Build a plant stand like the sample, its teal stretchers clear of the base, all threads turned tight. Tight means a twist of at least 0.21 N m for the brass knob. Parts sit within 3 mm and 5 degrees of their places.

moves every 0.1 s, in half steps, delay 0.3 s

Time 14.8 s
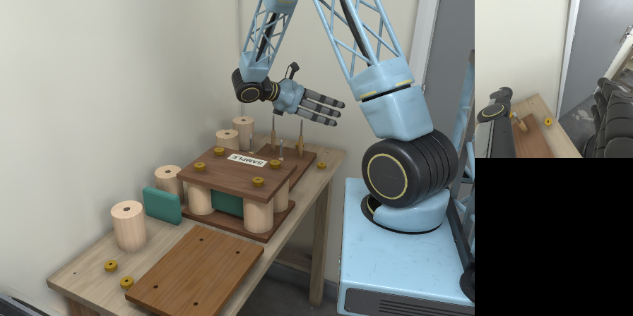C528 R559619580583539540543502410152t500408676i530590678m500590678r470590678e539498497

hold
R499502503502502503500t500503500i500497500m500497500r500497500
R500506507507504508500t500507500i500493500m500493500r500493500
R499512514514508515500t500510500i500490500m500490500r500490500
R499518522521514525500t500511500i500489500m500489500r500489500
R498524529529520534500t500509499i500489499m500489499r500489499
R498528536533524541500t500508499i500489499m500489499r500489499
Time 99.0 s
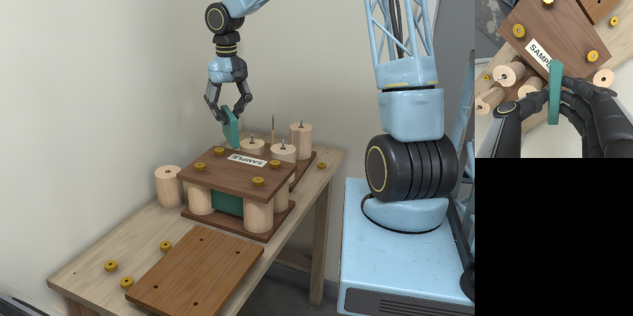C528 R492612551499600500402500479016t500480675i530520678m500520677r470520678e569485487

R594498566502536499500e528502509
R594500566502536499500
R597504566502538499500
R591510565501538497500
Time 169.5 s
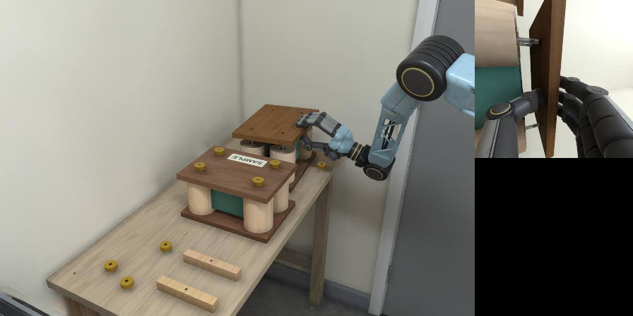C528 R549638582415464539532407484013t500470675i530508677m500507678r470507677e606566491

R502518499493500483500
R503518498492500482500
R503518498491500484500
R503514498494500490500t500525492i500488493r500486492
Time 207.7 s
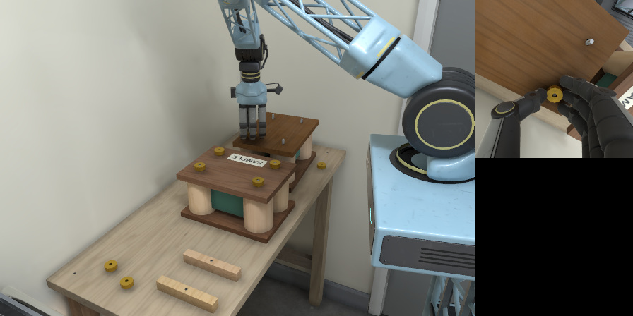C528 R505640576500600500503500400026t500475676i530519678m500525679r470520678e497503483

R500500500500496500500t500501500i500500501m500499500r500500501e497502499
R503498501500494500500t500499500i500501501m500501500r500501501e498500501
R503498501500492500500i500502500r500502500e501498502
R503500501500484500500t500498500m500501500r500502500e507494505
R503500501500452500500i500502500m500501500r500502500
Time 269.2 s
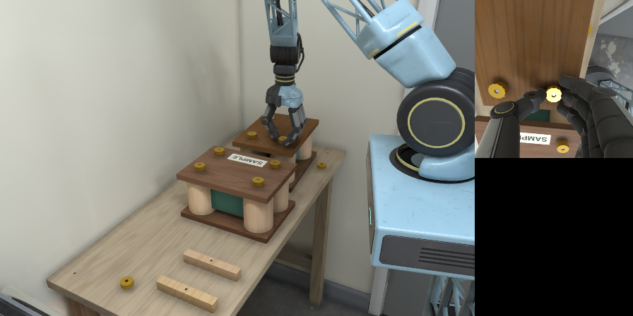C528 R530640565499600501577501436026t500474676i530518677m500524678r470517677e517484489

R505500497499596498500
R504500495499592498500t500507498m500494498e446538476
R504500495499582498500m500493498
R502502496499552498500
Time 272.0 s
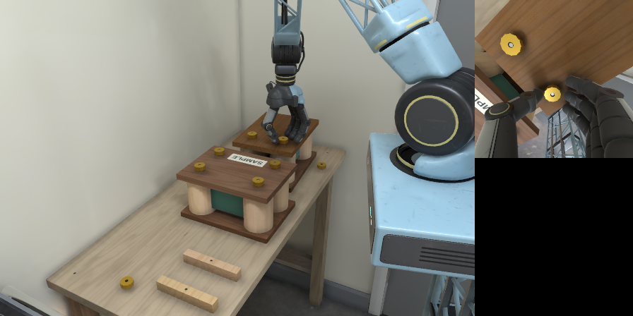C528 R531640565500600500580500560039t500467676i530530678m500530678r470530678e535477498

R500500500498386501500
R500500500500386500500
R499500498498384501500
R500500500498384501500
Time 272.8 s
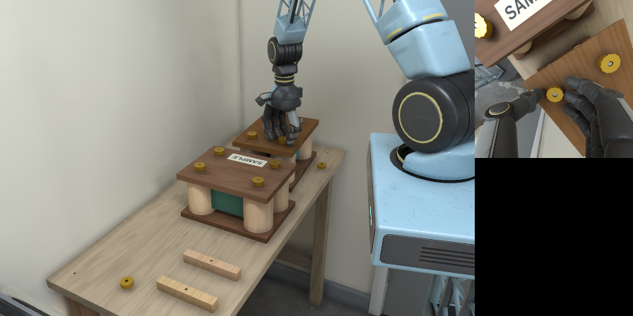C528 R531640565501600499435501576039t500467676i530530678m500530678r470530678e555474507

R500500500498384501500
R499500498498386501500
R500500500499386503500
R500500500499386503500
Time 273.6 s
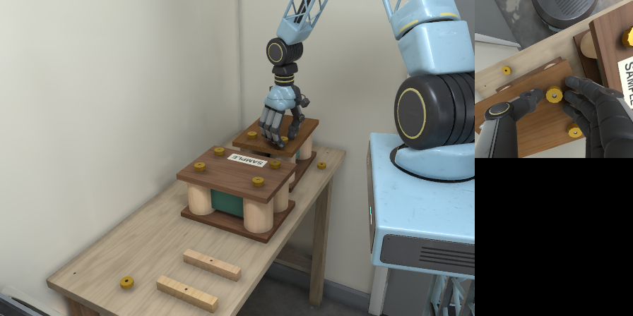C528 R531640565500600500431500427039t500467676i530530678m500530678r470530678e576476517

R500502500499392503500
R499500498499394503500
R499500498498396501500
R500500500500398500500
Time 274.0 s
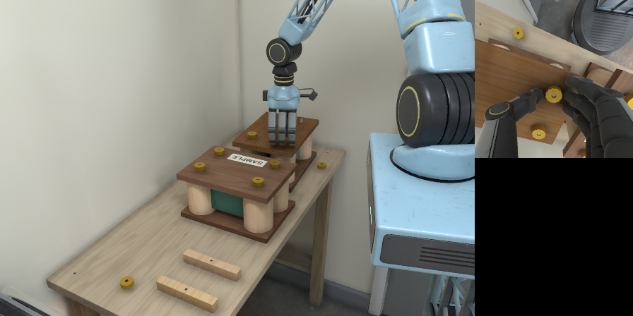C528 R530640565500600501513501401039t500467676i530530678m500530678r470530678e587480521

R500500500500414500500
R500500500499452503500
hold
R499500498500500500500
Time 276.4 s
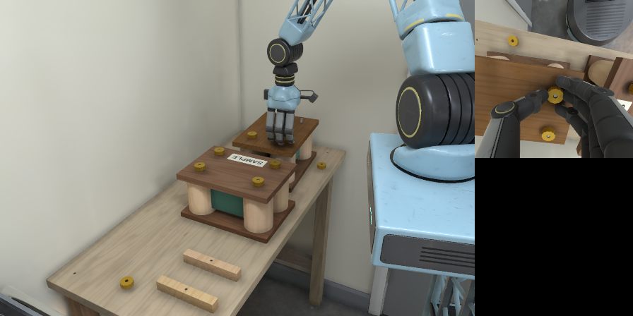C528 R531640565500600501448501415024t500478675i530512675m500525678r470513675e576477517

R497498499501616497500t500506498i500504501m500492498
R497498499502616499500t500505498r500503501
R498498501502618499500i500502501m500491498
R498498501502618499500t500508497m500490497r500501500
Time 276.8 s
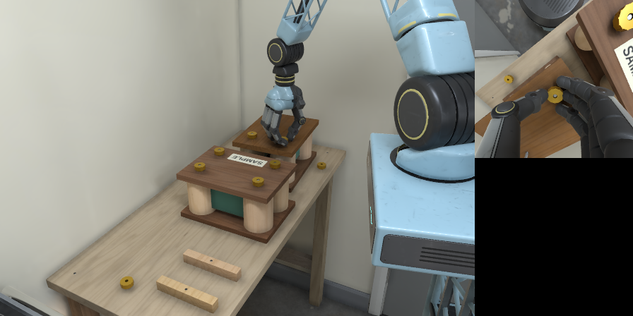C528 R531640565501600500402500479025t500477675i530514676m500525678r470516676e565475512

R501498502499616498500i500499500r500499500e457500481
R501498502499616498500t500510497
R501498502502618499500m500490497
R501498502502618499500
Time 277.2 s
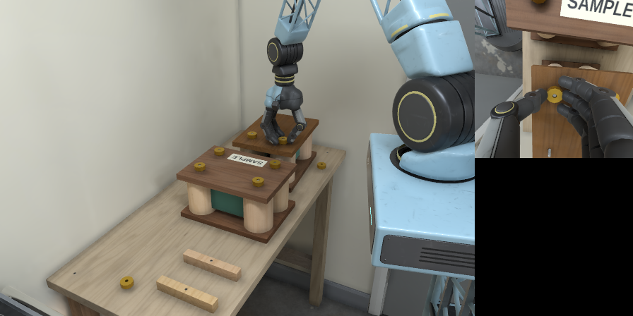C528 R530640565500600499425500566025t500476676i530517677m500525678r470517676e555474507

R503498501502616499500t500509497
R504498502499616498500
R504498502501616497500t500508497m500491497
R504498502501614497500r500501500
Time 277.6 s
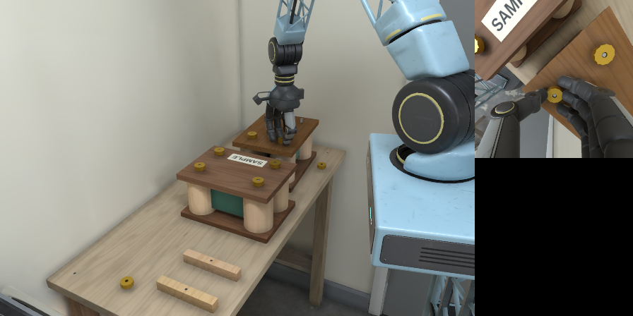C528 R530640564499600499488500599025t500476676i530516676m500525678r470516676e546475503

R504498500502612499500t500507498i500501501m500492498
R505498501502612499500t500508498
R504498500502612499500
R504498500499610498500t500509497
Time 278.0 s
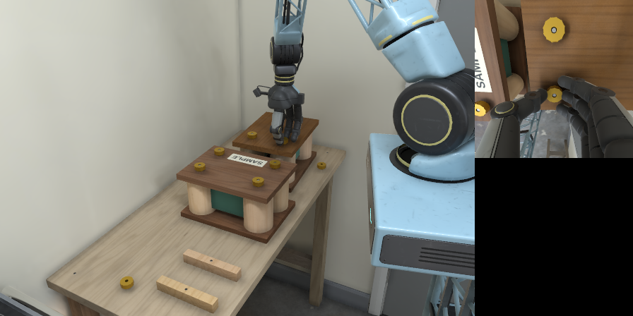C528 R530640565499600499564501577025t500476676i530516676m500524678r470517677e535477498

R504498500499608498500t500509497
R504498500499606498500t500508498m500494498
R504498500502604499500t500507498r500501501
R504498500502602499500i500501500
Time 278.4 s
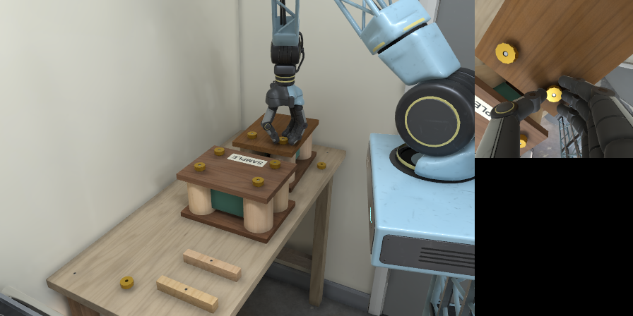C528 R530640565499600500600501509025t500475676i530517677m500524678r470517677e524481493

R503498498501602497500
R503498498499594498500t500506498m500495499r500501500
R503500498500558500500
R503500498500522500500i500501500
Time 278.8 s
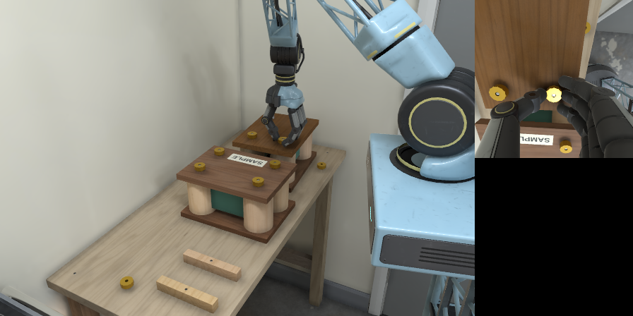C528 R530640565499600501580501440025t500475676i530517677m500524678r470518677e514486487

Rt500505498
Rm500495498
Rt500506498
Rt500507498i500499500m500494498r500499500
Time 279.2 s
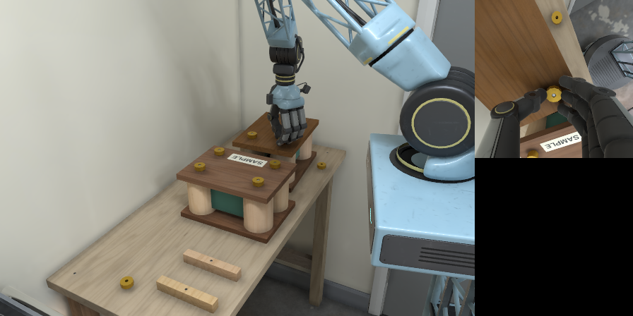C528 R531640565499600501554501416025t500475676i530518677m500524679r470519677e511488486

Rt500509497i500498499
Rm500494498r500498499
hold
hold
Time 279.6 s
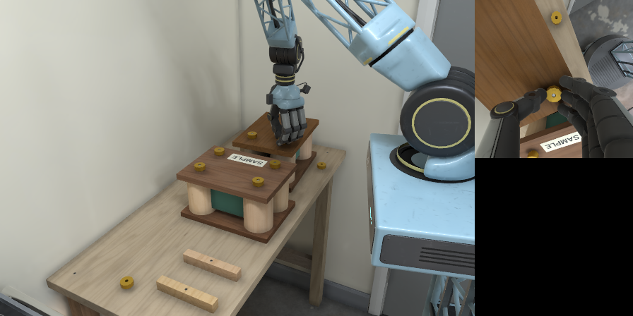C528 R531640565500600501554501416025t500475676i530517677m500523678r470518677e511488486

Rt500509497m500493498
Rt500510497i500499500
hold
hold
R502500499500496500500t500505499m500496499
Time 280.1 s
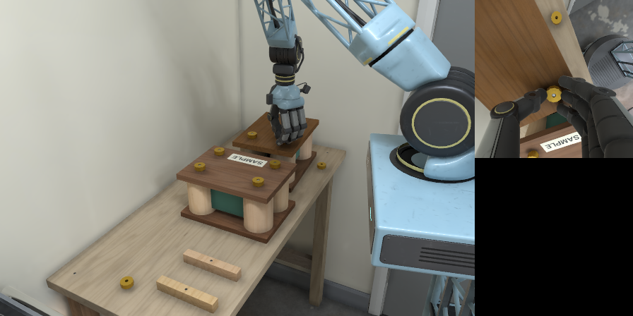C528 R531640565500600501554501416024t500475676i530516676m500523678r470517676e511488486

R503500501500492500500t500499500i500501500m500499500
R501500502500490500500m500501500r500501500
R501500502500486500500t500499500i500502500
R499500503500456500500t500499500i500502500m500501500r500502500
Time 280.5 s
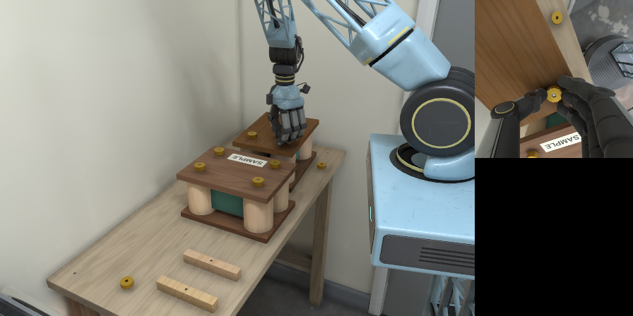C528 R531640565500600501556501417026t500475676i530516676m500524679r470517676e511488486

R500500500498422501500t500498500i500503500m500501500r500502500
R500500500498404501500t500495499i500506500m500505499r500506500
R500500500500398500500t500493500i500510501m500507499r500509501
R500500500500396500500t500493499i500509501m500504499r500509501
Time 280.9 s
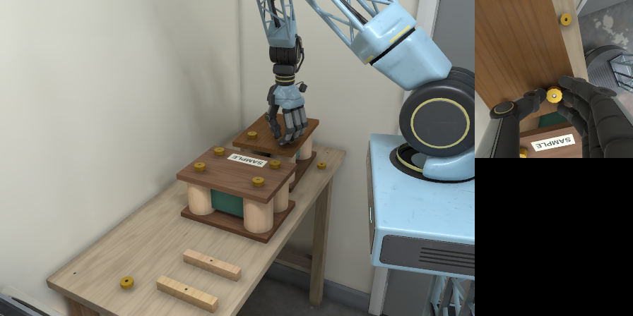C528 R531640565499600500578501437029t500474676i530518676m500526679r470519676e515486488

R500500500500394500500t500497500i500507501r500507501
R502500499498394501500i500504501m500499500r500504501
R500500500498392501500
R499500498498388501500
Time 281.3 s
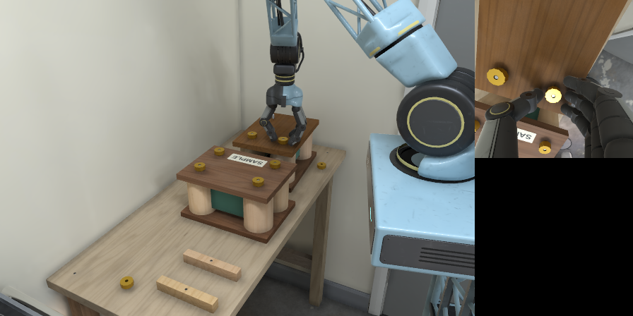C528 R531640565500600500600500506040t500467676i530528677m500531678r470528677e525481493

R500500500499388503500
R500498500499388503500
R502498499498386501500
R500500500500382500500
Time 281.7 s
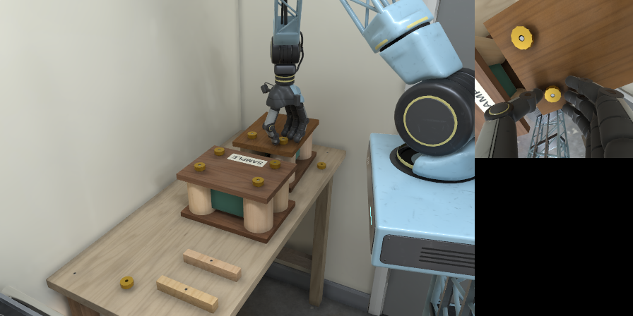C528 R530640565500600500567501575039t500467676i530529678m500530678r470529678e535477498

R500500500500382500500
R500500500498382501500
R500500500498382501500
R500500500498382501500
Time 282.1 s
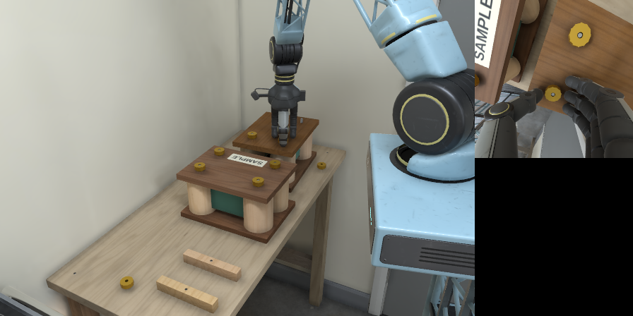C528 R531640565500600500490500599039t500467676i530529678m500530678r470529678e545475503

R502500499498382501500
R502500499498388501500
R500500500498426501500
R500500500498470501500
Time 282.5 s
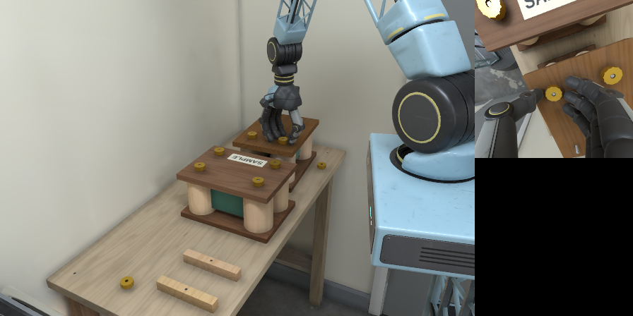C528 R531640565501600500419501559039t500467676i530529678m500530678r470529678e556474507

hold
R499500498501500502500
hold
hold
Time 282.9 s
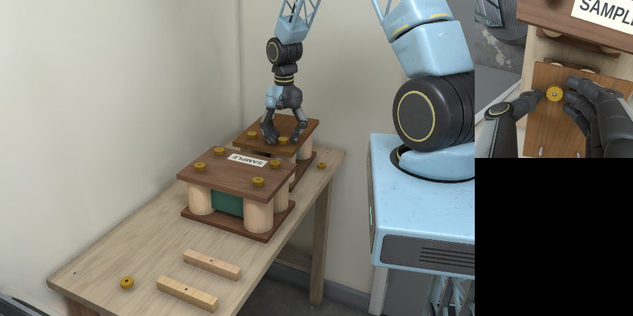C528 R531640565501600499404501528039t500467676i530529678m500530678r470529678e560474510

R502500499500502500500t500501500i500499500m500499500r500499500
Rt500505500i500495500m500496500r500495500
R502500499500504500500
R501500497t500505500i500495500m500496500r500495500
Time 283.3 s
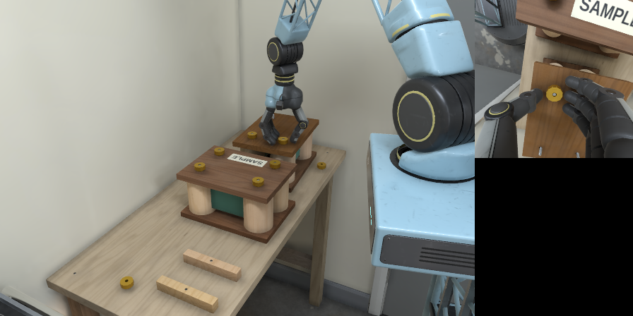C528 R531640565500600500404500529039t500467676i530529678m500530678r470529678e560474509

R501500497500504500500t500505500i500495500m500499500r500495500
Rt500505500i500495500m500501500r500495500
R503500498500502500500t500505500i500495500r500495500
R503500498499506498500t500505500i500495500r500495500
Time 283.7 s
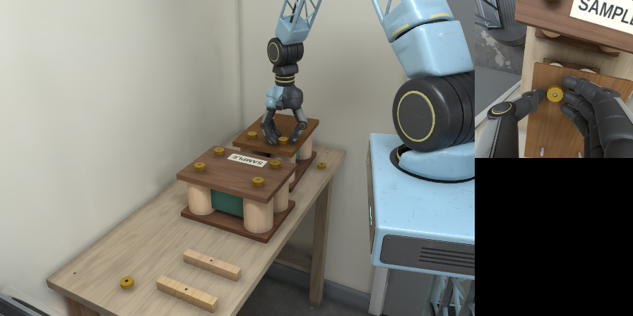C528 R531640565500600500405500531031t500473676i530524678m500527678r470524678e560474509

R502500496500518500500t500505500i500495500r500495500
R501500497500532500500t500505500i500495500r500495500
R502500496500538500500t500499500i500495500r500495500
R500500496500540500500i500495500m500499500r500495500
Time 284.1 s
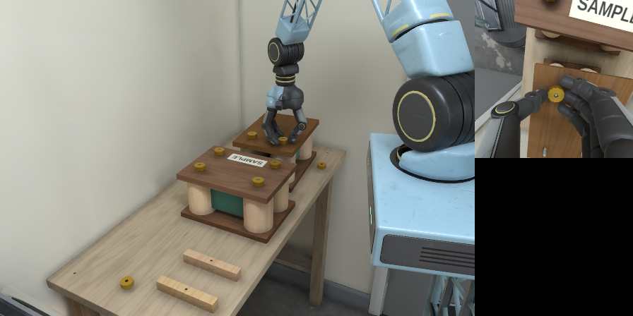C528 R531640565500600500407501536028t500478676i530518678m500529678r470518678e559474509

R500500496500542500500i500495500r500495500
R499500498499542498500i500495500r500495500
R500500500501540497500i500495500r500495500
R499500498502540499500t500501500i500499500r500500499
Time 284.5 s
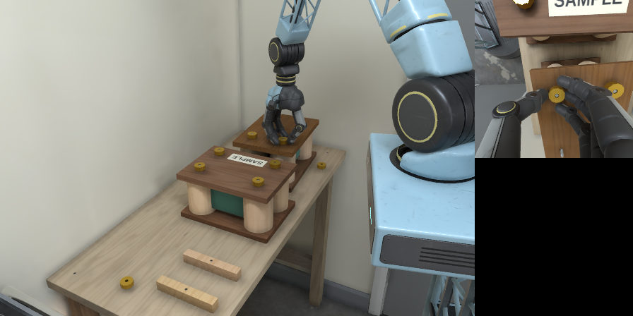C528 R531640564500600499421500561030t500477676i530513678m500531679r470513678e556474507

R498500497500540500500t500511496i500496498m500493498r500496498
R499498498500540500500t500521492i500492496m500488497r500492496
R500500500500540500500t500526488i500488494m500484495r500488495
R499498498502540499500m500484495
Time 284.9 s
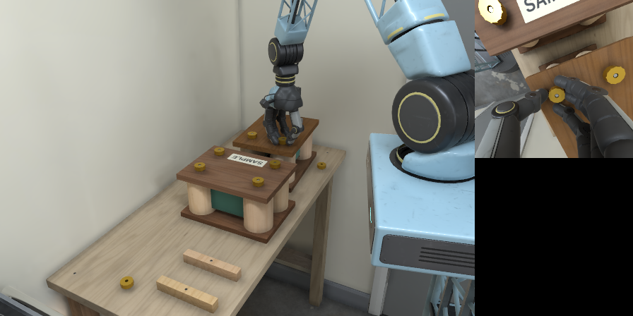C528 R531640563500600500442501581029t500478676i530509678m500531679r470509677e552474505

R498498501502540499500t500522490i500493497m500481495r500493497
R498498504500540500500t500520491m500479494
R499498505500540500500
R499498505500540500500m500478494e488502495
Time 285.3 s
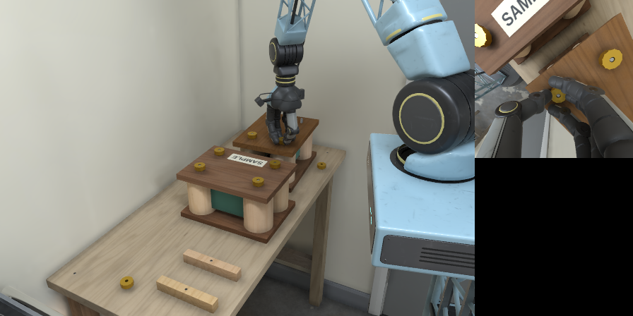C528 R531640563500600499470501595023t500485673i530497672m500532678r470497672e548474503

R499500505502542499500i500499500r500499500
R499500505502542499500
R499498505502540499500t500520490m500478494r500499500
R500498504500540500500
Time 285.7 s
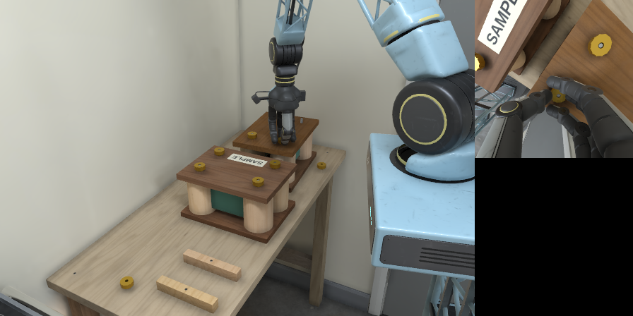C528 R530640563500600499495501600023t500485674i530496672m500532678r470496672e545474502

R501500506500542500500
R501500506502542499500i500499500m500477493r500499500
R501500506502542499500
R503500505502540499500
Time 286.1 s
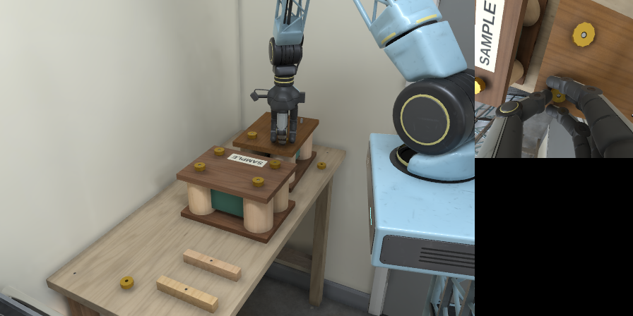C528 R530640563500600499524501597023t500485674i530495672m500532679r470495672e542475500

R503500505500530500500
R503500505500520500500
R503500505500516500500
R503500505502516499500
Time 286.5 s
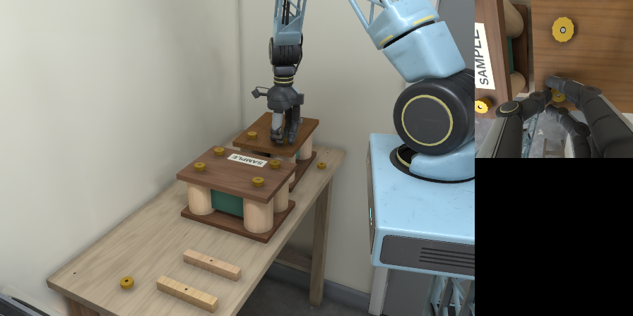C528 R529640563500600499547501588023t500486674i530494672m500532679r470495672e538476498

R500500500500496500500
hold
hold
hold
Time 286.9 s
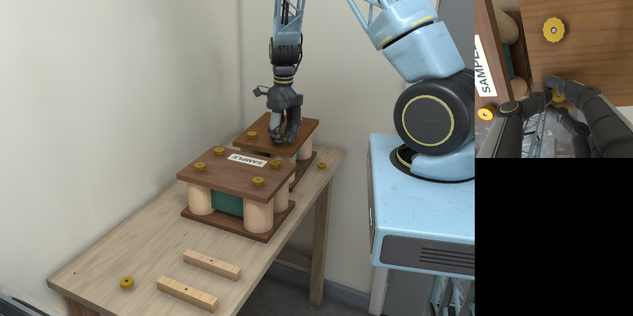C528 R529640563499600499553501585022t500486674i530494672m500532679r470494672e537476498

hold
R501500502500510500500
R501500502500520500500
R501500502500526500500
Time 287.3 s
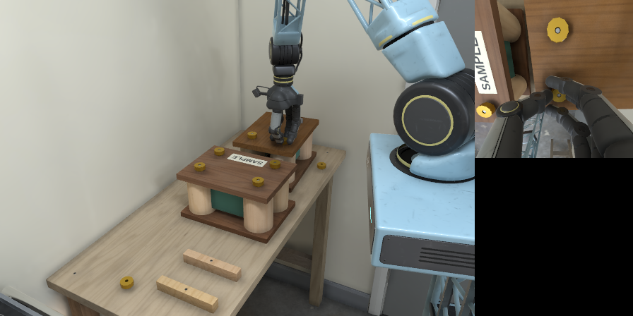C528 R529640563499600499551501586022t500486673i530494672m500532679r470494672e538476498

R503500501500526500500t500518492m500475493
R503500501500526500500
R503500501502526499500
R503502501501526497500
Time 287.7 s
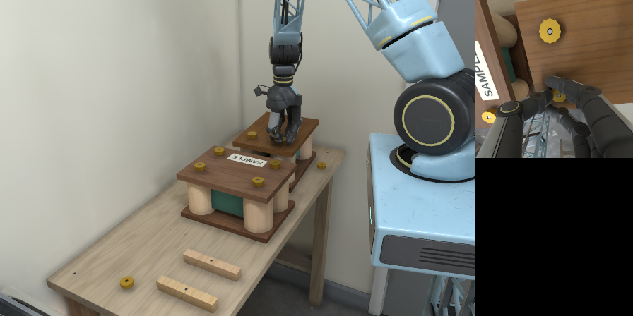C528 R529640563499600499564502577022t500487673i530494672m500533679r470494672e536476497

R503502498499524498500m500473491
R502506496499518498500t500514493i500499500m500478494r500499500
hold
hold
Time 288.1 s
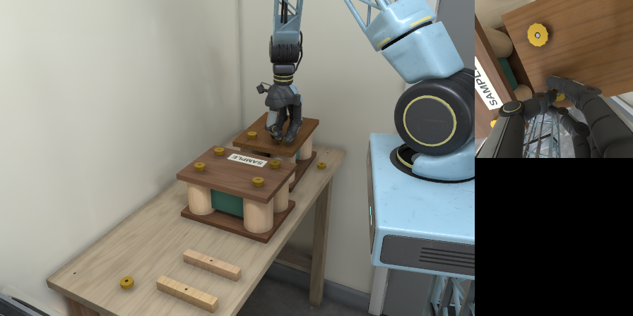C528 R529639563498600499576502565015t500493671i530494672m500532679r470494672e534476496

R502506496500512500500t500515492i500499500r500499500
R502506499500522500500
R502506499500528500500
R500506500499528498500i500499500m500477494r500499500
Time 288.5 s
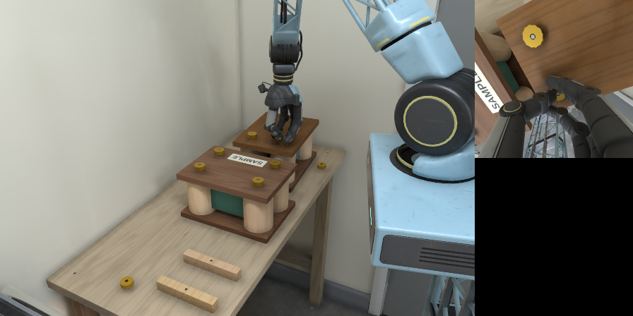C528 R529639563498600499579502562015t500493671i530493672m500532679r470494672e533477496

R500506500499518498500
hold
R501506502
hold
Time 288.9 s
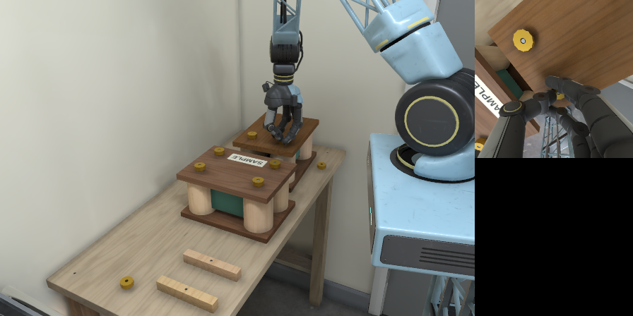C528 R529639563499600499588502547014t500493671i530492672m500531679r470493672e531477494

R501506502502502499500
R501506502502512499500
R501506502500522500500
R501506502500528500500
R501504502500528500500m500479494
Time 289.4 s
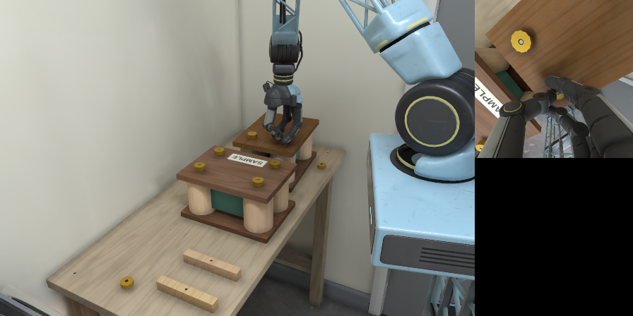C528 R529639563499600499590501543013t500493671i530492672m500530679r470493672e530477494

R501504502502518499500
hold
hold
R501506502500512500500
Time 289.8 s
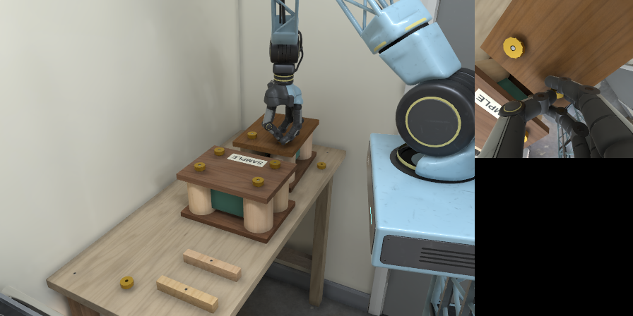C528 R529639563499600499596502529013t500493671i530492672m500529679r470493672e528478493

R501506502500524500500
R501506502500530500500
R501506502500528500500
R502506503500518500500
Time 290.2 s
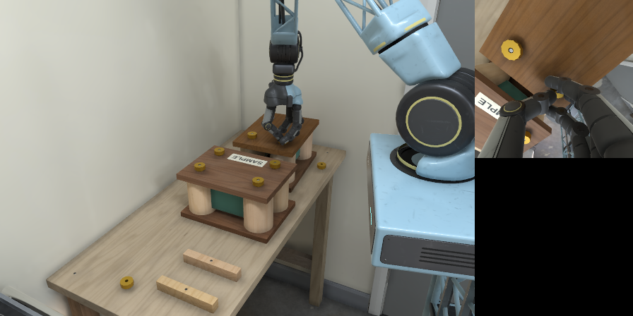C528 R529639563499600500598502522013t500493671i530492672m500529679r470493672e527478492

hold
R502506503502502499500
hold
hold
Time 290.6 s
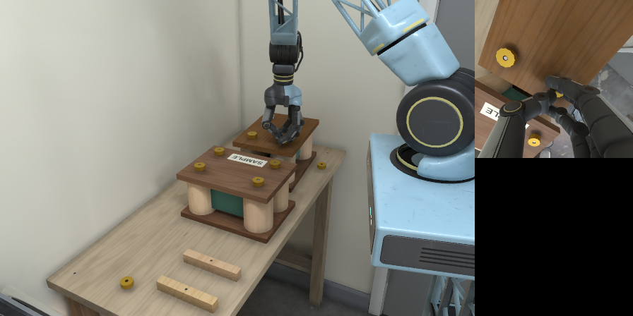C528 R529639562498600499600502509012t500493671i530492672m500528679r470493672e526479492

R504504502i500501500r500501500
R503504501t500505497i500510503m500487496r500510503
Rt500486502i500524505m500497498r500524505
R503504501t500473504i500530505m500505499r500530505
Rt500471505i500532504m500507500r500532504
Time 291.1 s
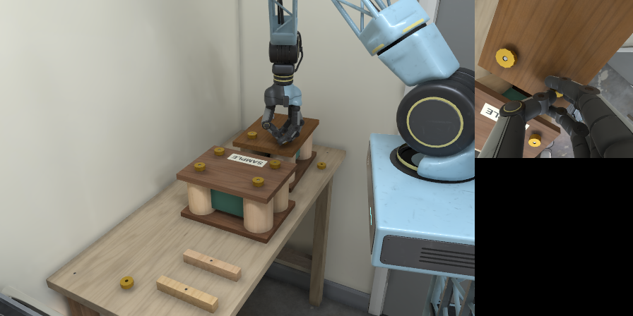C528 R529639562499600500600501509011t500493671i530494672m500528679r470494672e526479491

Rt500471505i500528503m500508501r500521502
Rt500487502i500516501m500504501r500513501
Rt500496500i500506500m500501500
Rt500502500
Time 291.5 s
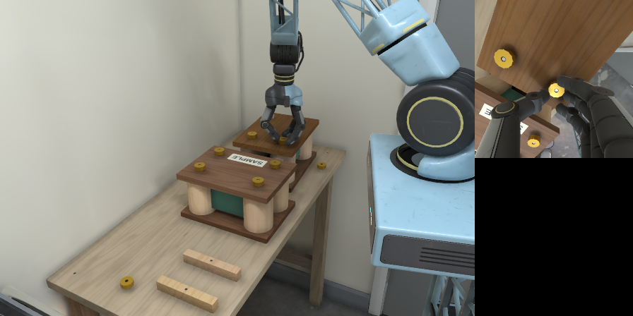C528 R529639563499600500600501509037t500471675i530524678m500532678r470525678e526479491

Ri500499500
Rt500502500
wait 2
R500496500t500497500i500503500m500503500r500504500
R500490500t500496500i500504500m500504500r500505500
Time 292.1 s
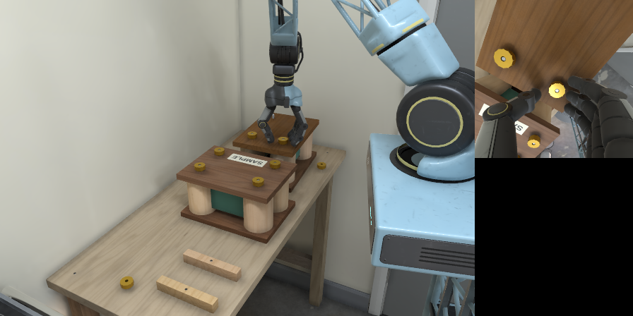C528 R529639563499600500600501509046t500464676i530534678m500534678r470533678e526479491

R502486499r500504500
R502484499
R500484500
R500488500
R500494500
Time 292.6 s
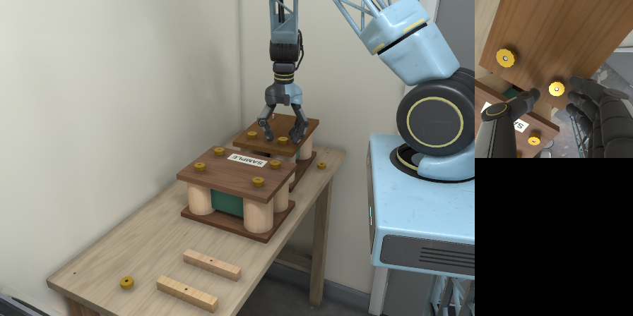C528 R529636562499600500600501509053t500461676i530537678m500537678r470537678e526478490

hold
hold
R500510504499498498500t500503500i500498500m500498500r500498500
R502520508499494498500t500506500i500495500m500495500r500494500
R504526511499492498500
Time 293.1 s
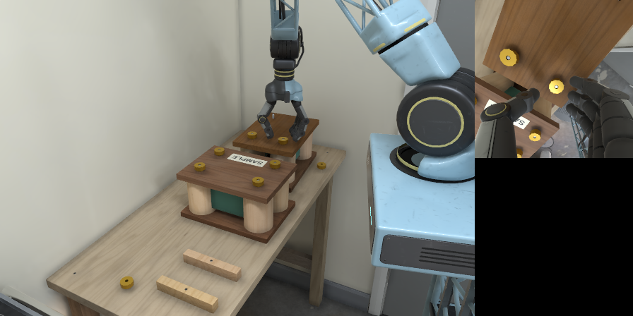C528 R529635563499600500600501509053t500461676i530537678m500537678r470537678e527477489

R504522511500484500500t500505500i500495500m500495500r500495500
R503512505500450500500t500504499i500498500m500498500
R501504502500414500500t500502500
R500500500500394500500i500499500m500499500
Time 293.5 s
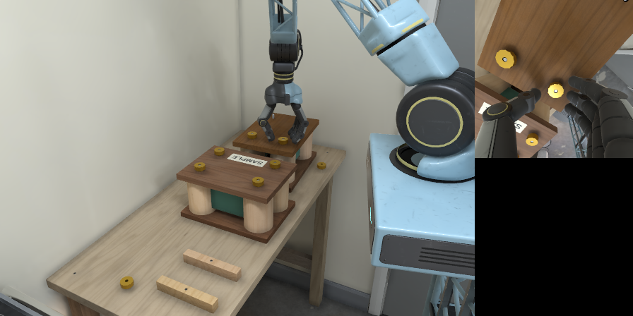C528 R530640565500600500599500515043t500466676i530533678m500533678r470532678e526480493

R500500500501390502500
R500500500498386501500
R500500500498384501500i500499500
R500498500498384501500
